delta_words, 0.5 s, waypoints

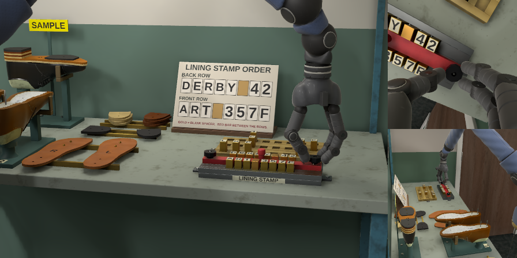R 273 432 1417, 0 100 0, 98 0 19, 22, tips 0 -23 177, 15 23 178, -15 21 178. Base. Camera 1294, 0 25 97, 100 1 0

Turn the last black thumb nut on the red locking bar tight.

R down 1 away 2 cw 20 close 17t500507498i500496499m500495499
